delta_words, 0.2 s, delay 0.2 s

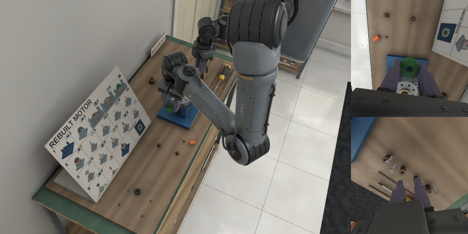R 171 984 1090, 0 100 0, -42 0 91, 22. L 41 925 807, -1 100 0, -88 -1 48, 37. Base. Camera 1087, 5 78 63, 100 -6 0

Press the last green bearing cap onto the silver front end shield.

R right 0 L right 36 up 28 away 77 tipaway 0 close 13 B500500500
